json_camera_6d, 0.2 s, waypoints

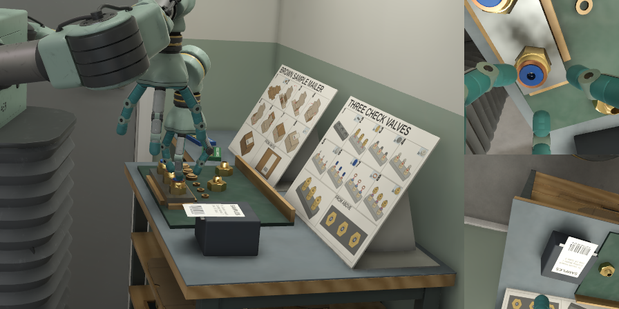R -127 -32 1351, -8 97 25, 0 -25 97, 142, tips 0 -82 147, 71 41 147, -71 41 147. L -113 35 1762, -8 97 25, 92 -3 39, 50, tips 0 33 146, 29 -16 146, -29 -17 147. Base. Camera 572, 7 -97 -25
{"right": {"position": [-0.127, -0.032, 1.351], "rotation": [-0.997, -0.074, -0.020, -0.001, -0.250, 0.968], "gripper": 0.142, "thumb": [0.000, -0.082, 0.147], "index": [0.071, 0.041, 0.147], "middle": [-0.071, 0.041, 0.147]}, "left": {"position": [-0.113, 0.035, 1.762], "rotation": [-0.383, -0.257, 0.887, 0.920, -0.028, 0.390], "gripper": 0.050, "thumb": [0.000, 0.033, 0.146], "index": [0.029, -0.016, 0.146], "middle": [-0.029, -0.017, 0.147]}, "base": [0.000, 0.000, 0.000]}

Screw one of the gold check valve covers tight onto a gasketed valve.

{"right": {"position": [-0.127, -0.032, 1.351], "rotation": [-0.997, -0.073, -0.020, -0.001, -0.250, 0.968], "gripper": 0.142, "thumb": [0.000, -0.082, 0.147], "index": [0.071, 0.041, 0.147], "middle": [-0.071, 0.041, 0.147]}, "left": {"position": [-0.084, 0.036, 1.738], "rotation": [-0.754, -0.217, 0.620, 0.653, -0.139, 0.745], "gripper": 0.052, "thumb": [0.000, 0.034, 0.146], "index": [0.030, -0.017, 0.146], "middle": [-0.030, -0.017, 0.147]}, "base": [0.000, 0.000, 0.000]}
